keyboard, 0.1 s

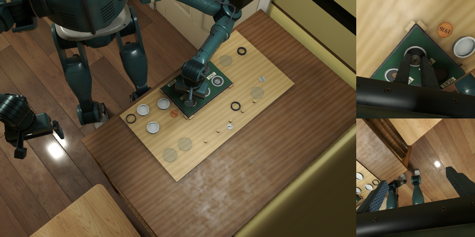R -390 1046 379, 0 100 0, -96 0 -27, 110. L 62 1284 632, 0 100 0, -94 0 34, 19. Base. Camera 2141, 1 92 40, 100 -1 0

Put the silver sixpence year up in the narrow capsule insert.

L> f4 x3
